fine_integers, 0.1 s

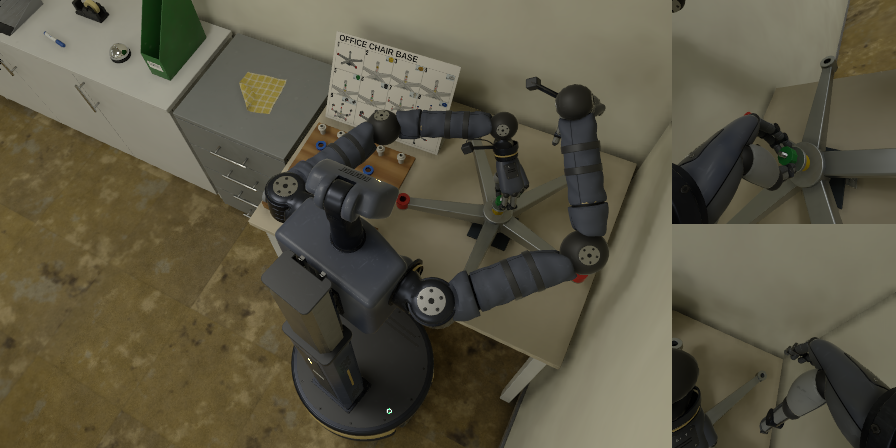R 621 -221 1175, 0 0 -100, 100 0 0, 96, tips 15 -12 123, 21 106 124, 4 106 125, -13 107 122, -28 104 102. L 490 -161 930, -1 0 -100, 57 82 -1, 21, tips 15 -29 124, 23 -66 126, 4 -64 126, -10 -43 56, -22 -41 51. Base. Camera -302 -423 2300, 29 37 -88, 65 -76 -11
62083,-22087,117468,-22205,-22210,2,9600,1495,-1206,12305,2111,10566,12424,395,10633,12532,-1254,10669,12162,-2815,10436,10223,48954,-16090,93036,-9422,-29891,61,2085,1486,-2921,12400,2328,-6612,12595,415,-6400,12556,-986,-4278,5621,-2176,-4145,5083,0,0,0

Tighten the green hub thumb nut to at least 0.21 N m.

62020,-22031,117506,-22210,-22217,-3,9600,1492,-1200,12307,2112,10562,12425,393,10631,12533,-1256,10666,12164,-2816,10434,10224,48898,-15938,93082,-9377,-29925,-3,2380,1586,-2721,12400,2228,-6913,12595,415,-6600,12556,-990,-4182,5613,-2139,-4146,5078,9,0,-5
